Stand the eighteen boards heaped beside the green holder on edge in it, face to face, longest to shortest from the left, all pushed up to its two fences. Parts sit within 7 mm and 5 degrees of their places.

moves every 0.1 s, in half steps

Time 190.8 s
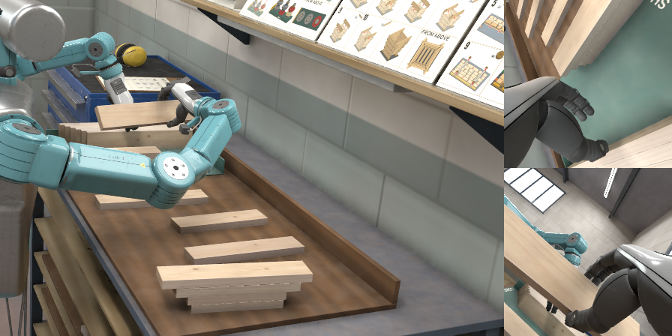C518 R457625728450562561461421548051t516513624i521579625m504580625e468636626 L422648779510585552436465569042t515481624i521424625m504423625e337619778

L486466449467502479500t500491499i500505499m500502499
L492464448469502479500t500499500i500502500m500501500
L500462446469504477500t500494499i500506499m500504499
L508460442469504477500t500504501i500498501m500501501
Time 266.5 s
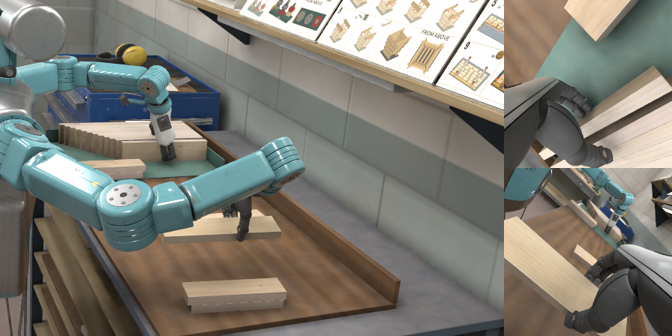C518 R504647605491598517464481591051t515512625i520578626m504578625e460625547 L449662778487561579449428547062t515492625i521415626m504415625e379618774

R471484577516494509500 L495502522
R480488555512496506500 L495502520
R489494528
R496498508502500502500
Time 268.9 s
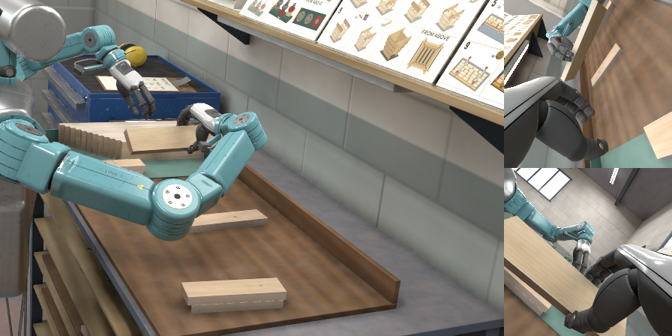C518 R472628691456570556460428557051t515512625i520578626m504578625e475639593 L439630739539591512436517575040t515481625i521426625m504426625e346615779

R464480595518494509500e495506580 L523456419469502477500
R471482577516494507500e491504570 L527456417469504477500
R480490553510496504500e492504550 L529456417467504477500
R489494530506500504500e495502526 L527458417469504477500e526498501
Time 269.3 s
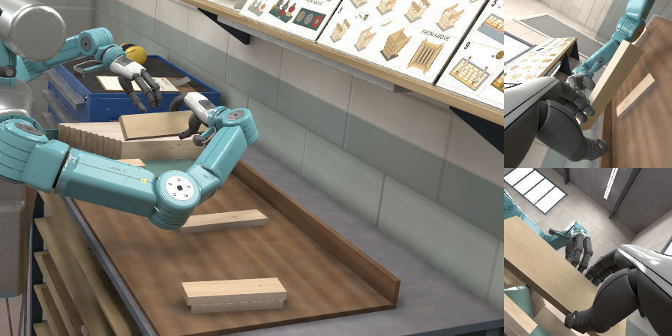C518 R466625706451562561461422549051t515512625i520578626m504578625e473640608 L446620721553584491443544569040t515481625i521426625m504426625e351616780

L523460421471502477500
L518466437475502481500
L512478456482502487500
L507488474490502492500
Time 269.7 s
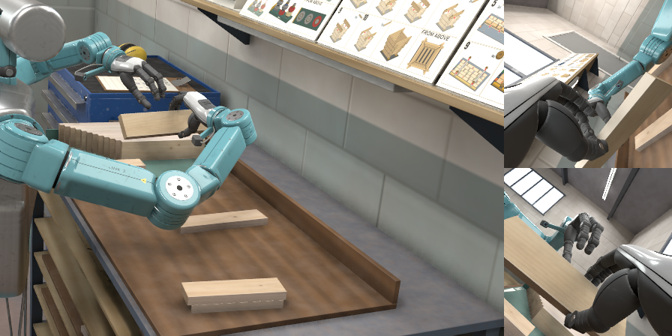C518 R466625707450561561462421548051t515512625i520578626m504578625e473640608 L449613708562575478450560562040t515481625i521426625m504426625e356616779

hold
L500498498
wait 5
L500502502
hold
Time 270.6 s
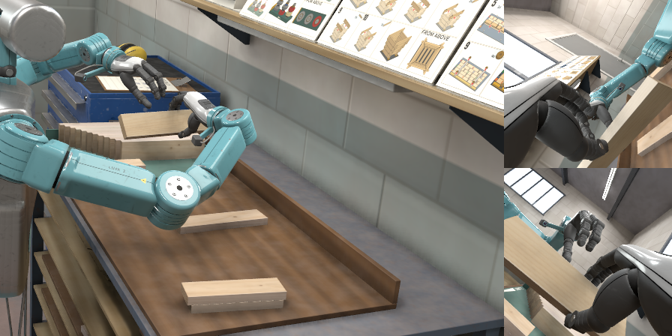C518 R466625707451561561462421548051t515512625i520578625m504578625e473640608 L449613708563574477450562561040t515481625i521426625m504426625e357616779

hold
hold
Rt502541488 L504508494t500494500i500505500m500505500
L510520488500502502500
L517534481i500505500m500505500
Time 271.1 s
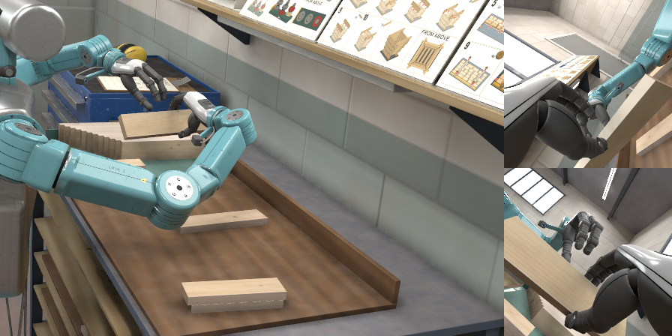C518 R466625707451561561462421548051t515512625i520578625m504578625e473640608 L450615706563574476450561562033t515477625i521429625m504429625e358617779

L521544477500504502500t500495500i500505500m500505500
L517538479t500495500i500505500m500505500
L513526484500502500500t500495500i500505500m500505500
L506512492t500495500i500506500m500505500
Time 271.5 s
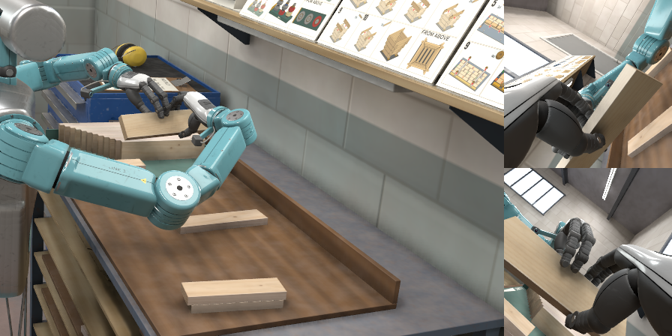C518 R466625707451562561462421548051t515512624i520578625m504578625e473640608 L454623702561575475451561563021t516471625i521435626m504435625e364620779

L502504498t500495500i500506500m500505500
Lt499500500i500506500m500505500
Li500506500m500505500
Li500501500m500503500
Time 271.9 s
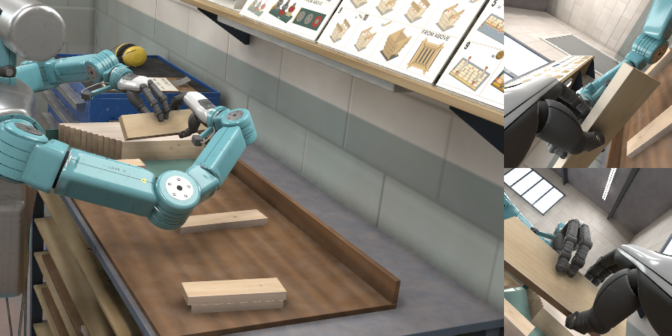C518 R466625707451561561462421548051t514512624i520578625m504578625e473640608 L454623702561575475451561563015t515471625i521441626m504440626e364620778

Lt501490497i500503498m500501499
Lt502482495i499506497m500502498
Lt502479493i499511496m500504497
Lt502482494m500505497
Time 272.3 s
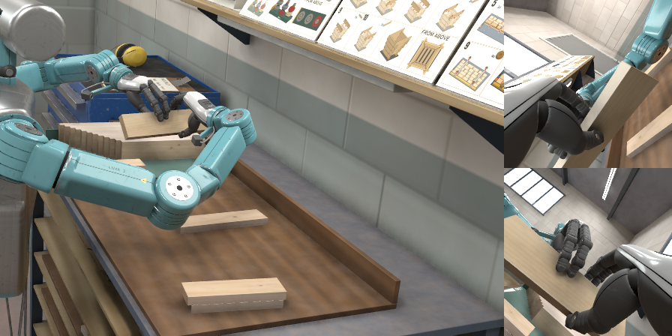C518 R466625707450561561462421548051t514512624i520578625m504578625e473640608 L454623702561575475451561563012t516467624i521441626m504440625e364620778

Rt502521497i500486498m500492499
Rt501500500i500499500m500499500 Lt501483495
R502498500t500499500i500501500m500501500
Rt500499500i500502500m500502500
R510492488498500498500t499499500i500502500m500502500
